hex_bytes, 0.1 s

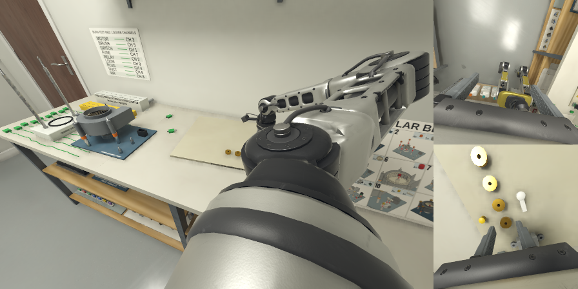R 184 432 508, 0 100 0, 37 0 93, 43. L -304 46 -131, 0 100 0, 40 0 91, 110. Base. Head -66 38. Camera 489, 0 61 79, 100 0 0

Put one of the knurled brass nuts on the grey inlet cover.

8008008008008008009B0800800800800800800000800800800800800
